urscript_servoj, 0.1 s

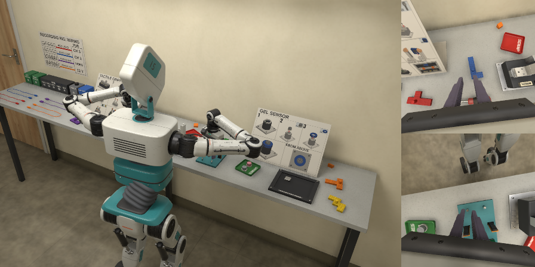R joints 75 62 -71 126 -92 99 -92, 361 -252 64, -1 0 -100, 43 90 0, 20. L joints 90 67 -75 127 -101 86 52, 459 259 148, 43 -6 -90, -13 -99 1, 30. Torso joints 347. Base. Camera -1180 -765 1178, 80 30 -51, 36 -93 2
servoj([1.3135, 1.0837, -1.2358, 2.1951, -1.5986, 1.7273, -1.6072]) # right
rq_move(215) # right
servoj([1.5725, 1.1776, -1.3155, 2.2190, -1.7702, 1.4929, 0.9106]) # left
rq_move(194) # left
set_torso([0.347])
set_base([0.000, 0.000, 0.0000])

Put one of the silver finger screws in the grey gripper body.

servoj([1.2658, 1.0995, -1.2589, 2.2060, -1.6594, 1.6790, -1.6256]) # right
servoj([1.5726, 1.1778, -1.3157, 2.2200, -1.7709, 1.4934, 0.9118]) # left
